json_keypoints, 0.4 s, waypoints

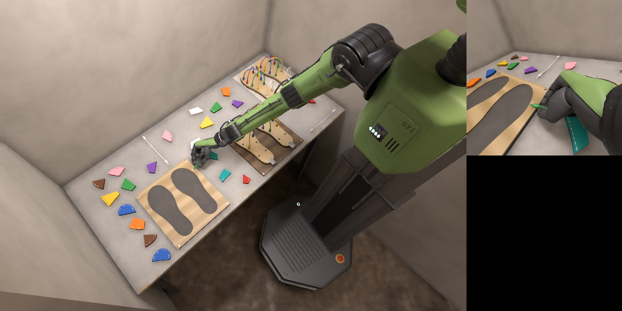R 402 -448 22, 57 33 -76, 47 -88 -3, 3, tips 15 33 124, 16 60 125, 6 44 74, -10 40 65. Base. Camera 586 113 1105, -27 -41 -87, -85 53 1
{"arm": {"points": [333.9, -487.2, 112.7, 396.5, -437.5, 22.4, 407.4, -458.2, 21.6], "thumb": [15.0, 33.4, 123.8], "index": [15.6, 60.0, 124.8], "middle": [5.9, 43.7, 73.9], "ring": [-9.9, 40.4, 65.5]}, "base": [0.0, 0.0, 0.000]}

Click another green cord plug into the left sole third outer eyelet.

{"arm": {"points": [334.0, -487.5, 111.5, 396.8, -438.2, 21.3, 407.1, -457.6, 20.5], "thumb": [15.0, 36.2, 124.2], "index": [15.5, 57.7, 125.1], "middle": [5.7, 43.6, 73.9], "ring": [-9.9, 40.5, 65.1]}}
